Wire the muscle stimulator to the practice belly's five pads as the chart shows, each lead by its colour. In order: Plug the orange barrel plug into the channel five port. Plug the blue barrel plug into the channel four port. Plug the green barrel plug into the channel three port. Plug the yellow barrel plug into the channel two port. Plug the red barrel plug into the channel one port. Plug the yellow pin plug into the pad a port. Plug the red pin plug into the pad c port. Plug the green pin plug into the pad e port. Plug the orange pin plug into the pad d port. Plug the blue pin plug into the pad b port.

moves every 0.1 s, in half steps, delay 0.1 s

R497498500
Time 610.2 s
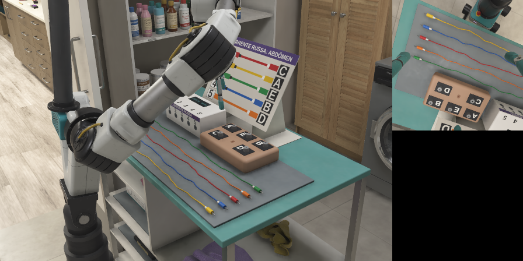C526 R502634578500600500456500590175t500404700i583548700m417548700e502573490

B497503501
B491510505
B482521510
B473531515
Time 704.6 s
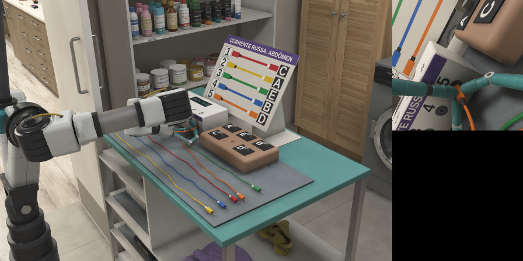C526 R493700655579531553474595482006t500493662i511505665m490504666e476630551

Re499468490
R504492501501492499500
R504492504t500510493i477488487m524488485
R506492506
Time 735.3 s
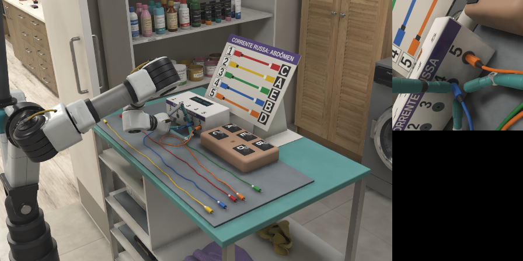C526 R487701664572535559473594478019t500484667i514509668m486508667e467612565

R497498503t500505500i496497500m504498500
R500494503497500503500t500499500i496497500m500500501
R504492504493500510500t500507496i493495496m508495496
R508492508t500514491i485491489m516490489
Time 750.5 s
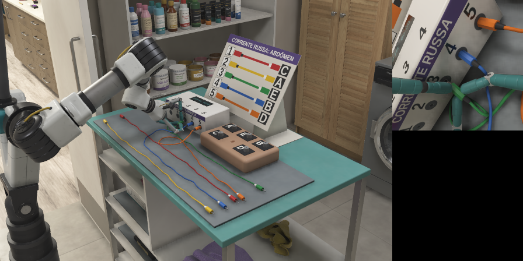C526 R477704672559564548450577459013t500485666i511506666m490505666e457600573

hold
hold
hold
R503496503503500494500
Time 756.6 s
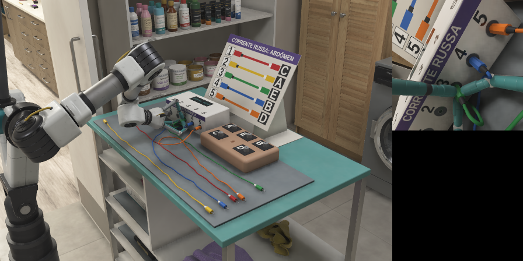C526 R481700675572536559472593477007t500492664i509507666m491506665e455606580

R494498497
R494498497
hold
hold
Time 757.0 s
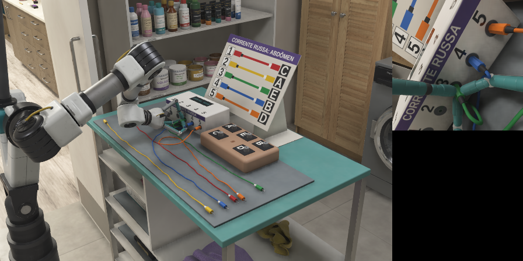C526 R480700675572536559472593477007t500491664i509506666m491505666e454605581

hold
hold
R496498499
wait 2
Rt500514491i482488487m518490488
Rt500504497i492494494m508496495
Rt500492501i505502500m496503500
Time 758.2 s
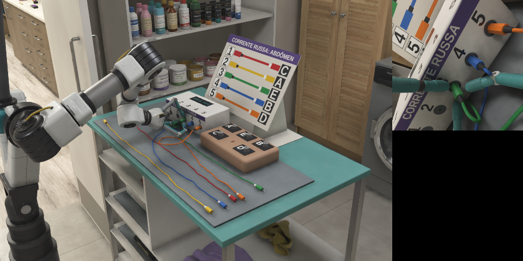C526 R480701675572536559472593477029t500478668i517511668m482510668e454605580

Rt500501500i504501500m501500500
R496498499
R494498497i501500500
R489494492i500499500
R480490486i499499500
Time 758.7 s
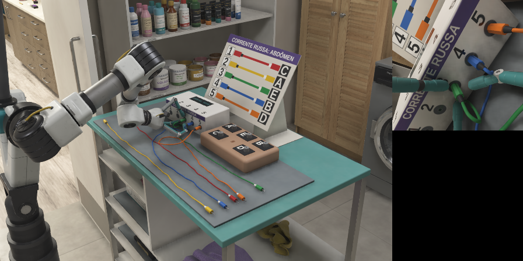C526 R480701675572536559472593477031t500479668i521512668m482511668e454605580

R469478480i498499500
R458464475497498500500i498499500e493470487
R449458477494494503500e487454482
R443460486487488504500
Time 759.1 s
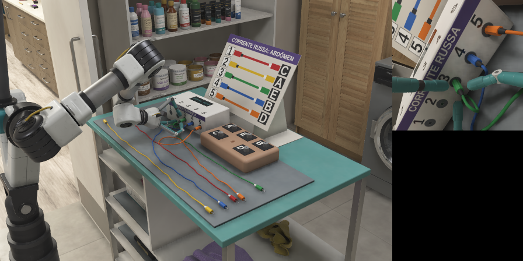C526 R476698672572536560472593477030t500479668i519511668m482511668e454602579

R439472499480480508500
R438484511475474511500
R435492517472470514500e486454475
R432496523469468514500
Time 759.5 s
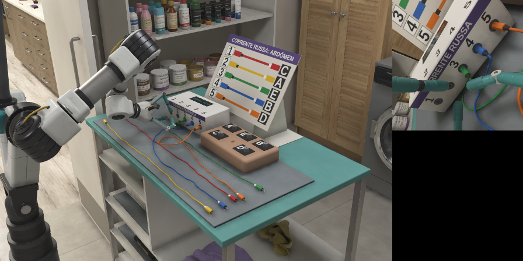C526 R466694671564545562471589466029t500479668i519511668m482511668e452594575

R429500525466466514500
R428500527466466514500
R428500530467466513500
R428500530469466511500e473472504
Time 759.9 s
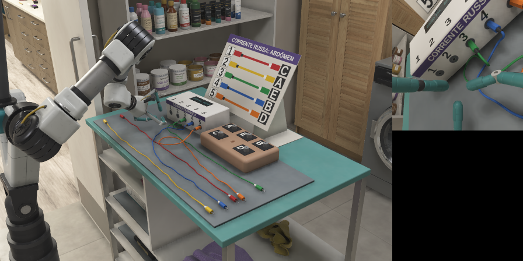C526 R453695675547562562474577442029t500479668i519511668m482511668e447586573

R425500530470464510500
R425502530469462508500
R421500531472462508500
R419502533473460507500
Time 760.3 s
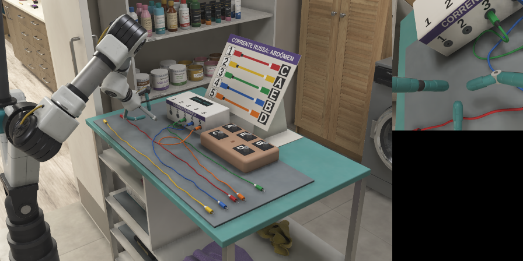C526 R442696679534574559482566427029t500479668i519511668m482511668e443583575

R415504534476458507500
R414506533477456506500
R414506533479456507500
R414506533482454507500
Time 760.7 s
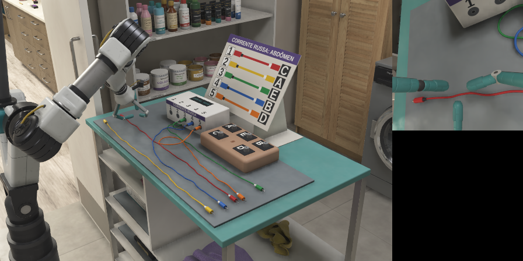C526 R425698684516584552500553415029t500479668i519511668m482511668e446590579

R411506535484454507500
R409508534487454507500
R411512533489454508500
R414516530490456510500
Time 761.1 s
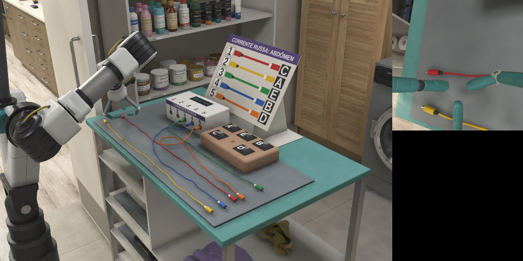C526 R410700689500589546520545413029t500479668i519511668m482511668e449601585

R421522525492458511500
R429526523494462511500
R443524517496470510500
R458516511499478507500
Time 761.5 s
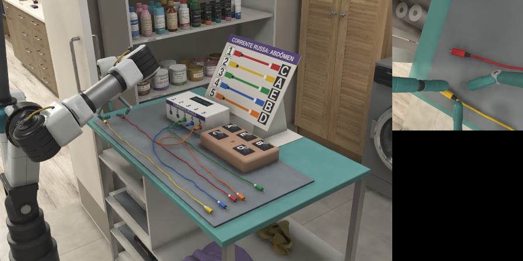C526 R397703693485591539538542417029t500479668i519511668m482511668e450614591

R476508507
hold
R494500500500498500500
hold
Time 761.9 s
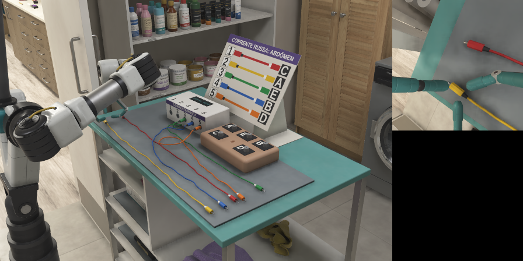C526 R392705694480590538543543420029t500479668i519511668m482511668e450617592

R497500500
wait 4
R499500501
hold
hold
hold
R493504499
R487510499
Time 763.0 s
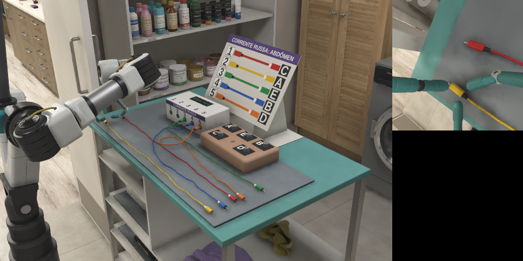C526 R392706694480591537543542420029t500479668i519511668m482511668e450617592

R483520497
R482526499
R487528499
R492526500e497510506
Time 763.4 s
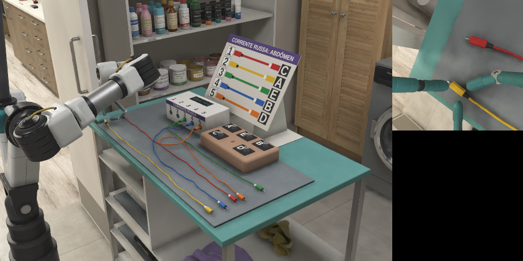C526 R390709694480591537543542420029t500479668i519511668m482511668e449618593

R497520500
R497512500
R497506500
hold
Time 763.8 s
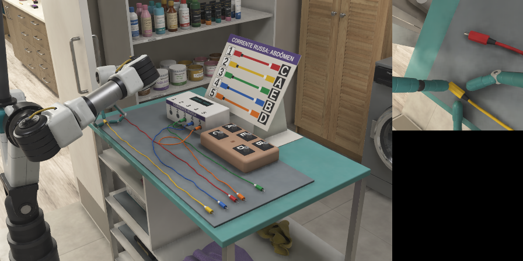C526 R390712694480591537543542420029t500479668i519510667m482510667e448619594

Ri499501501
hold
Rm499501501
hold
Rt500505500i496499501m504499501
hold
Rt500505500i496499501m504499501
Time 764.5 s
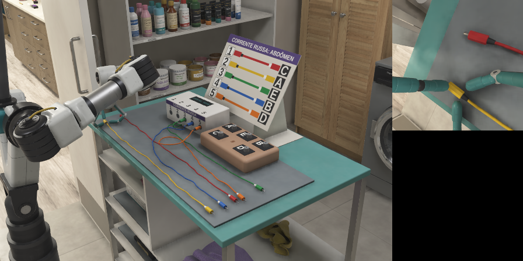C526 R390712693480591537543542420025t500482668i517509667m483509667e448619594

Rt500500499i496498501m504498501
Ri496498500m504498500
Rt500499500i496498500m504498500
Ri495498500m504498500
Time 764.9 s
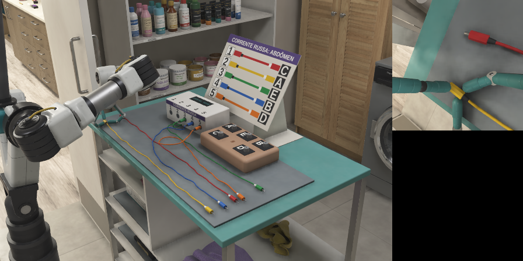C526 R390712694480591537543542420018t500482667i513507667m487507667e448619594

R499504501m500501500
Rt500502499i498500499m502500499
Rt500504498i496499497m505498497
Rt500507497i493497496m508496496
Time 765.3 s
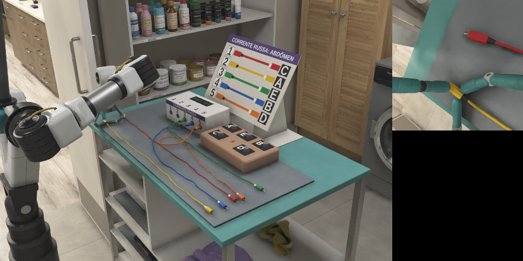C526 R390712694480591537543542420016t500482667i510505667m488506667e448619594

Rt500506497
R497500500m507497497
R497494500
R499484499
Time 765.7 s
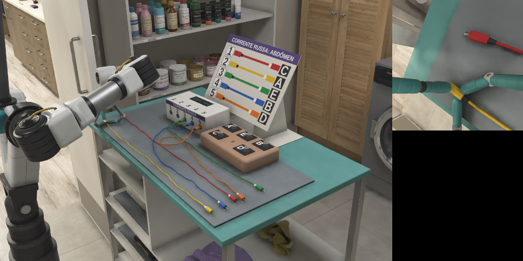C526 R390712694480591537543543420015t500483666i510505666m489506666e448619594

R497474500
R497468500
R497472500
R497480500
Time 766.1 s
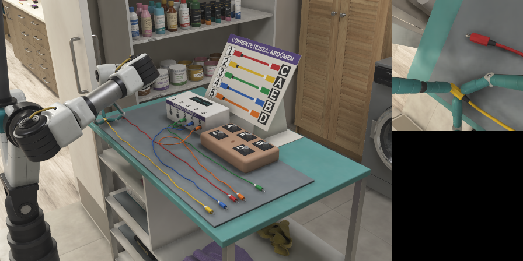C526 R390708694480591537543542420014t500483666i510506666m489506666e448617593

R499488499
hold
hold
hold
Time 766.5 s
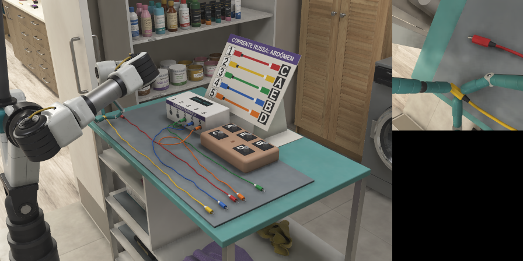C526 R390707694480591537543542420014t500483666i510506666m489506666e448616593

R500494500500502500500t500506498i492495496m508496496
R504488499501508499500t500508496i490494494m511494494
R517474494504516499500t500509495i489494493m512494493
R534464489508526497500
R554464483511536497500
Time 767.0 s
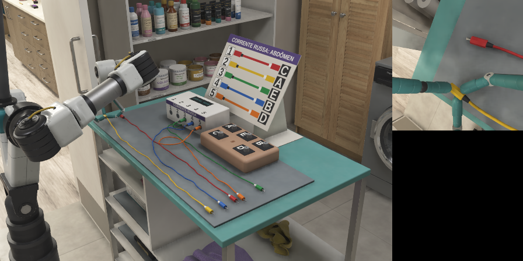C526 R391705694482590539540543419014t500484666i510505666m489506666e448614592

R569472479514540497500t500508496
R579484475514544497500
R585492472514544497500
R586494473516546496500e486428463
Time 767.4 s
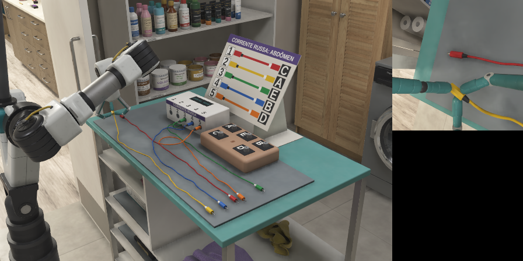C526 R404700691494587549520549416014t500484666i510505666m489506666e450601583

R588494475516546496500e477432472
R588494475516546496500e469432477
R588496475514544497500
R586496476514544497500
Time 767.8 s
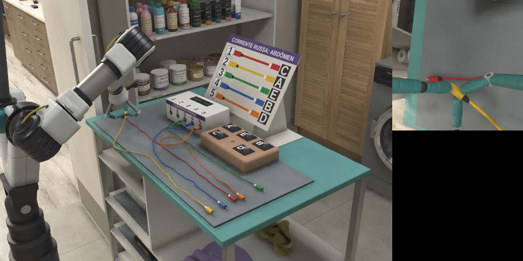C526 R418699687507582556502556417014t500484666i510505666m489506666e447592579

R586496476516546496500
R586496476516546496500
R586496476514546494500
R588496477514546494500
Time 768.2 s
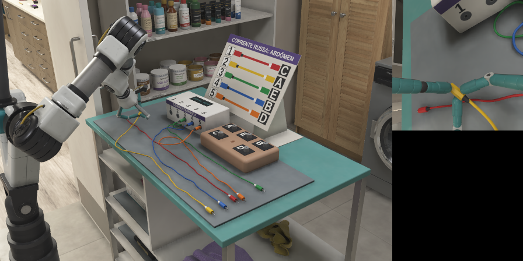C526 R436698683525576559481564426014t500484666i510505666m489506666e442584577

R588496477516546496500e497500503
R586496479516546496500e501504504
R585498480516546496500e517520503
R578504487514544497500e531540506
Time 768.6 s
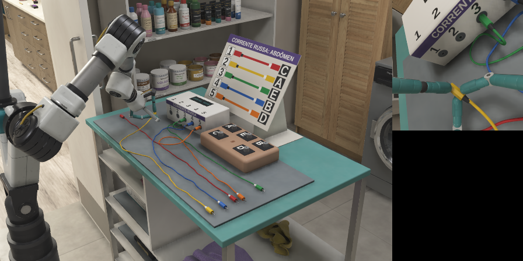C526 R450698680540571558466570437014t500484666i510505666m489506666e442584577

R568514494513542496500e530550516
R554524506511536497500e516550530
R538530516510530496500
R528528520506520497500
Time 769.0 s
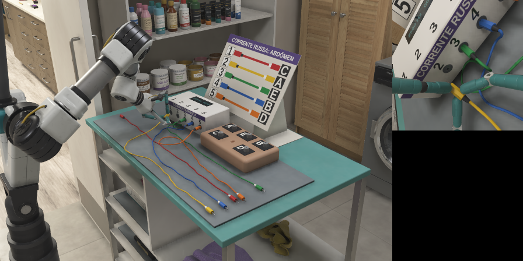C526 R464699678554567552453575452014t500484666i510505666m489506666e446590578

R521522518504512499500
R514514514501506499500t500510495i488494494m512494494
R508508508501502499500
hold
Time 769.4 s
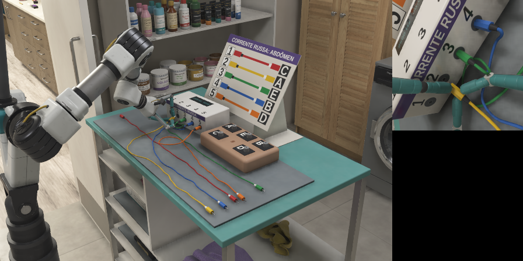C526 R468704681559565548450576459013t500484666i510506666m489506666e446596584

hold
hold
hold
R500498506
R503498508
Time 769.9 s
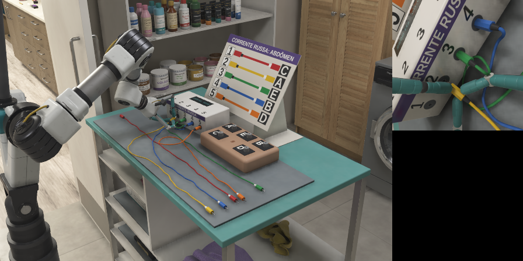C526 R469704681559564548450577459013t500484666i510506666m489506666e446596584

R504500510
R506500508e518518493
R506498508e523522492
R507498507e525524489
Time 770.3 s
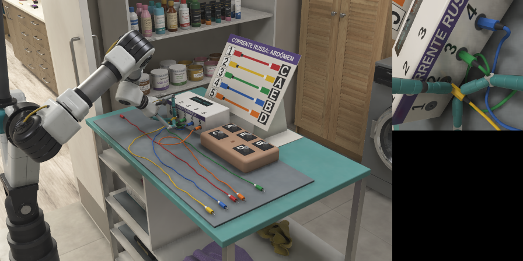C526 R470704682559564548450577459013t500485666i510506666m489506666e447597584

Re520520492
hold
hold
hold
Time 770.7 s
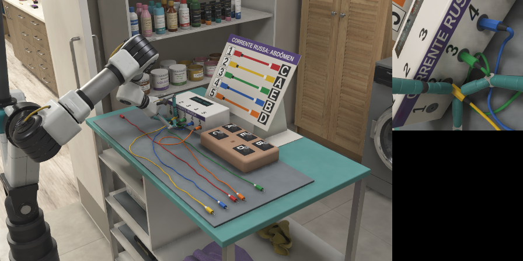C526 R470704683559564548450577460013t500485666i510507666m489506667e450600583

R503496503504498493500
R503494503508498489500
R503490503514498480500
R503488503517500477500e483504523
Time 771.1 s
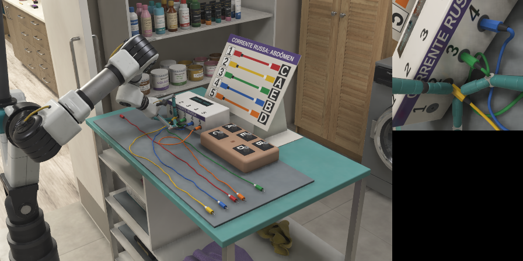C526 R471704683561561550453579461012t500486665i510507666m489506666e449600583

R501486501520500475500e479504527
R500484503521500473500t500508496i488492494m513493494
R501484504523500475500m514493493
R507486507520500477500i487493493
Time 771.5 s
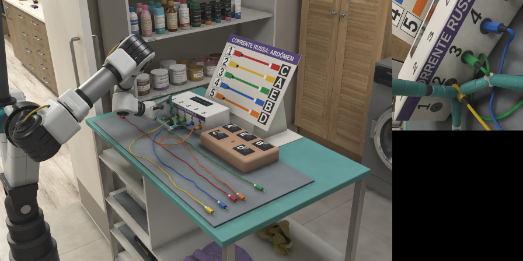C526 R471701683569544557466590472007t500493662i510505666m489504667e446602588

R510486507513500484500t500502500
R513486510507500490500m515494493
hold
Rt500502499i486492494
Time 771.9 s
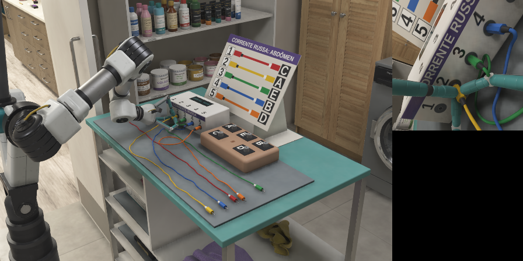C526 R472700684572537559471593477007t500494662i510506666m489504667e445604590

R506492503
R503494500
hold
R501494501i486492493m516494492
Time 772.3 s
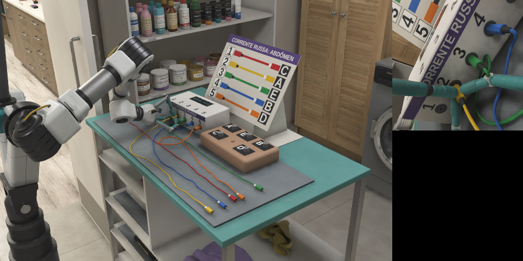C526 R472700684572536559472593477006t500494663i509505667m488504667e445604591

Rt500503499m516494492
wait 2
Rt500502499i487493493m514495493
Rt500497501i494497496m508499496
Rt500492504i502501500m500503499
Rt500491504i504503500m498504500
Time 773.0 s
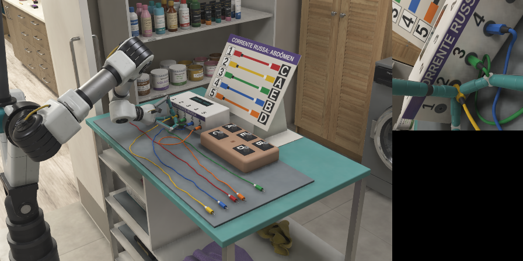C526 R471700684572536559472593477008t500492663i510505667m489504667e445604591

Rt500494503i505503501m497505500
hold
R500498500i503500501
R499502501m500499500
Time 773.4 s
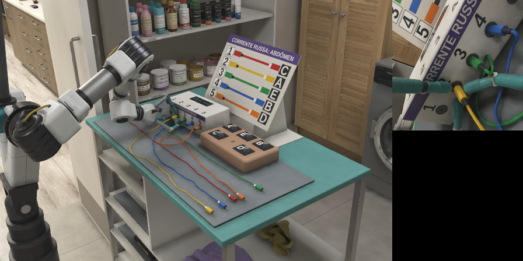C526 R472700684572536559472593478020t500484667i514509667m486509667e445604590

R497506500i501498500
R493508499i501498500
R492506497
hold
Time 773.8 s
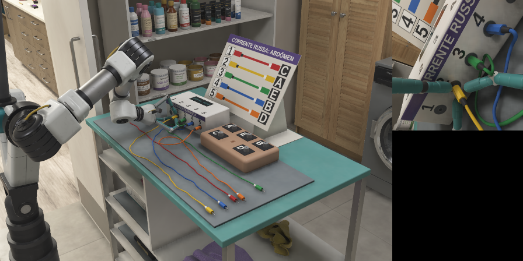C526 R472700684572536559472593478020t500484667i515509667m486508667e445604591

hold
Ri500499500
Ri499499501
hold
Rt500503500i498499500m502499500
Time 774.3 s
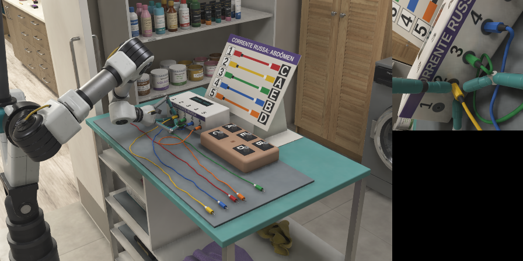C526 R471701684572536559472593477019t500484667i514507668m486508667e445605591

R496500499504500493500t500505500i495498499m504498500
R494500497510500487500t500505500e490518518
Rt500505500i495498500m504498500
Rt500503498i497498498m503498498
R500494500497500503500t500511493i488493493m512493493
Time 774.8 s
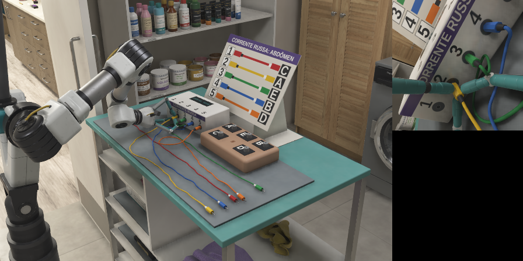C526 R471701684574531560476595481011t500488668i510506668m489506668e444606593

R503492503492498508500t500518488i480489486m520489486
R506492506490498510500t500519487i478487484m522488484
R511494508
R516496513m521488486
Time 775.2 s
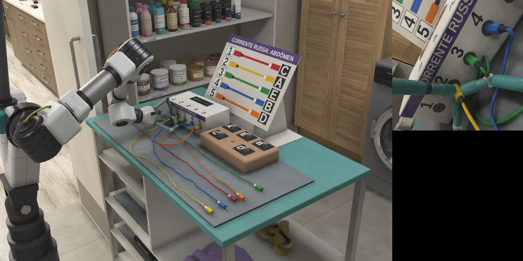C526 R472701684572535560473594478007t500491665i508506666m490506666e445604591

R521498518
R520498517i479487486e500504503
hold
R504498504
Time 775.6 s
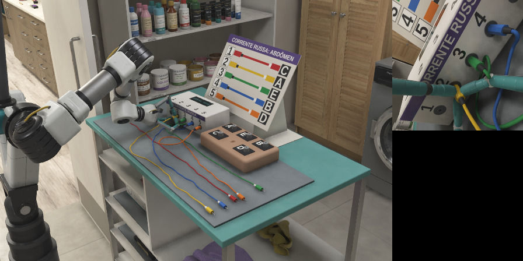C526 R473700685572536560472593477007t500492664i508506666m490507666e445605590

R494500497
R493500496
hold
hold
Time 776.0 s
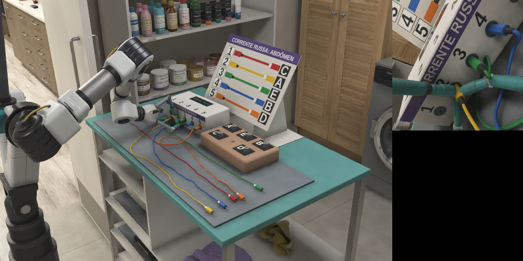C526 R473700685572536559473593477007t500491665i508506666m490506666e445604591

hold
R496498499t500515491i482489488m519489488
R496498499500500500500t500504496i492495494m508495494
Rt500492501i505502500m496502500
Rt500488502i510505501m492505501
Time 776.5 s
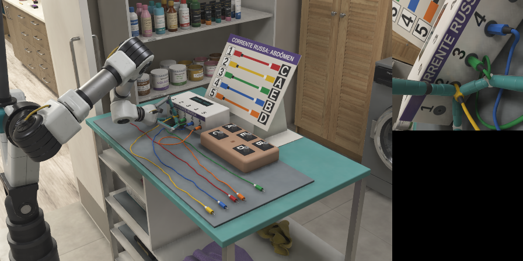C526 R472701684572536559472593477009t500489665i509506666m489505666e445604591

Rt500488503i511506502m491506502
Rt500494502i509504502
Rt500499500i506502501m498501500
Rt500501500
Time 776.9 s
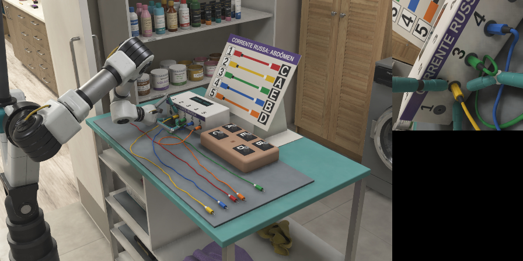C526 R472701684572536559472593477032t500478668i520512668m481511668e445604591

hold
R494498497i501500500m501500500
R487494493i500499500
R479490484i499499500
R470478479
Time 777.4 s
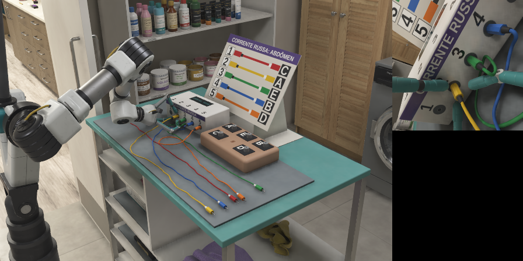C526 R472701684572536559472593477031t500479668i521512668m482511667e445604591

R459464473499498501500i499499500e492464486
R456456476493494504500i499499500e490450476
R455460486486488508500i498499500
R459472499476482513500
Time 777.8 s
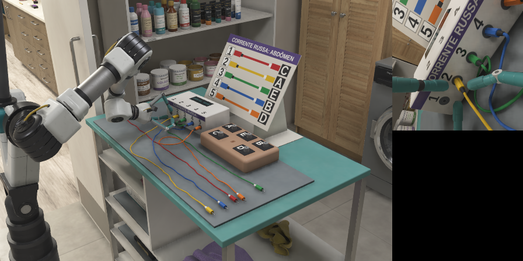C526 R466696680571537560472593476030t500479668i520511668m482511667e444599589

R463482511470478516500
R465490518466474517500
R465494521465472518500
R465498524465472518500e501476476
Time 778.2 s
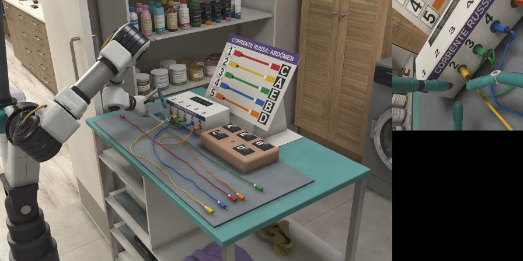C526 R459694681559553560469584456029t500479668i518510668m482511667e444590581

R463498525465472518500e500482483
R462498527465472516500
R460498528465470516500
R462498530465468513500
